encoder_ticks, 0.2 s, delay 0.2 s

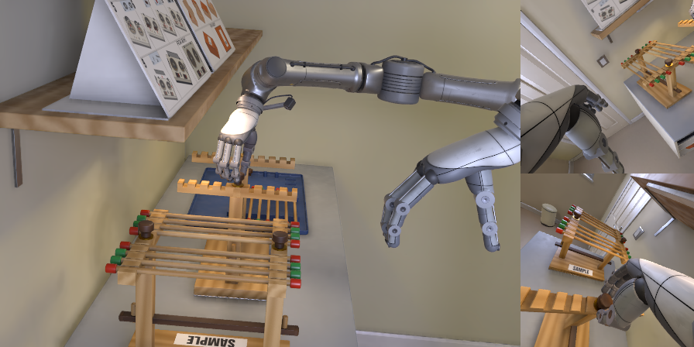R joints 84 40 -68 48 115 -66 -47, 829 -201 310, 0 0 -100, 41 91 0, 31, tips 15 27 134, 25 75 135, 7 74 135, -11 75 132. L joints 22 85 8 131 80 -89 46, 519 431 461, 0 0 -100, -100 0 0, 104, tips 9 10 133, 25 -112 135, 6 -113 135, -11 -113 131. Torso joints 891. Base. Camera 716 1145 755, 4 -95 -31, -100 -7 6
3000,2509,1269,2595,3355,1297,1511,31,15,27,134,25,75,135,7,74,135,-11,75,132,2299,3020,2143,3533,2953,1036,2568,104,9,10,133,25,-112,135,6,-113,135,-11,-113,131,891,0,0,2048

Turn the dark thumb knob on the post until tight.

3029,2594,1130,2799,3271,1484,1860,23,15,30,134,25,69,135,7,70,135,-11,70,132,2301,3021,2143,3532,2955,1035,2568,104,9,10,133,25,-112,135,6,-113,135,-11,-113,131,890,0,0,2048
